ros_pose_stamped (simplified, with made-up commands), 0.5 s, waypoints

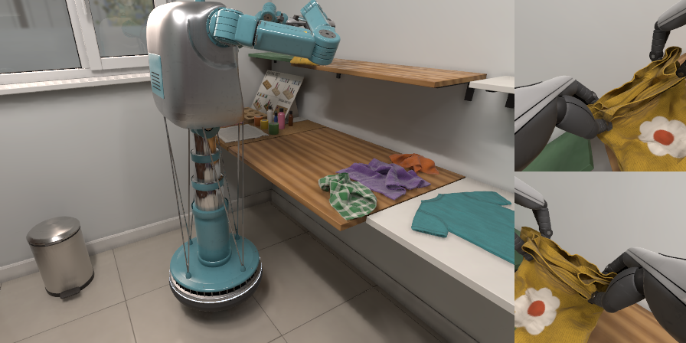R 585 -63 1253, 36 36 -86, 90 10 42, 4, tips 15 35 124, 20 54 125, 6 55 124. L 584 72 1253, 38 -28 -88, -91 7 -41, 2, tips 16 -38 124, 22 -55 125, 5 -55 124. Base. Camera -442 -1256 1328, 44 80 -41, 87 -49 -2
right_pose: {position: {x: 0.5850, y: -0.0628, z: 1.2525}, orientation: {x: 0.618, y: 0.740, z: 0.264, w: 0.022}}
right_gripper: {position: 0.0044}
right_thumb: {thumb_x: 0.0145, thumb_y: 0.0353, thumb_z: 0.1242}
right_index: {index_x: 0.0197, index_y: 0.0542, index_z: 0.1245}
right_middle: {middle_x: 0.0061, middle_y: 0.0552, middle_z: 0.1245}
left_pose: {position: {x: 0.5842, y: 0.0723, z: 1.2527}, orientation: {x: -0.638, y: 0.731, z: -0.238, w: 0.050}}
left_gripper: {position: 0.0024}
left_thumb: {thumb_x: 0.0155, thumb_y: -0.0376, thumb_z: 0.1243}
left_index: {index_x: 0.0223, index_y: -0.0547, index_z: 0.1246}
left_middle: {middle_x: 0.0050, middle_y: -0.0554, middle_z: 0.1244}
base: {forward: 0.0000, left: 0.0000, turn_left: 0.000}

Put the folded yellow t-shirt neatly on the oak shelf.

right_pose: {position: {x: 0.6546, y: -0.0625, z: 1.2144}, orientation: {x: 0.623, y: 0.741, z: 0.249, w: 0.006}}
right_gripper: {position: 0.0000}
right_thumb: {thumb_x: 0.0199, thumb_y: 0.0733, thumb_z: 0.1047}
right_index: {index_x: 0.0198, index_y: 0.0322, index_z: 0.1136}
right_middle: {middle_x: 0.0051, middle_y: 0.0437, middle_z: 0.1187}
left_pose: {position: {x: 0.6546, y: 0.0719, z: 1.2150}, orientation: {x: -0.642, y: 0.732, z: -0.225, w: 0.036}}
left_gripper: {position: 0.0000}
left_thumb: {thumb_x: 0.0198, thumb_y: -0.0753, thumb_z: 0.1037}
left_index: {index_x: 0.0192, index_y: -0.0330, index_z: 0.1138}
left_middle: {middle_x: 0.0050, middle_y: -0.0452, middle_z: 0.1192}
